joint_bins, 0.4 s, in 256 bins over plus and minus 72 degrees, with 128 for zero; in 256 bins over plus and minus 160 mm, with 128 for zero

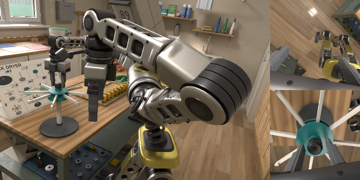R joints 107 41 -95 99 -76 94 163, 448 -174 252, 0 0 -100, -96 27 0, 46. L joints 26 124 21 131 -34 100 -135, 199 276 387, 0 0 -100, 0 -100 0, 110. Torso joints 412. Base. Camera 141 748 631, -8 -93 -37, -99 4 11

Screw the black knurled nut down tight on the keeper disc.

127 128 129 128 128 129 116 106 128 128 128 128 128 128 128 255 128 128 128 128
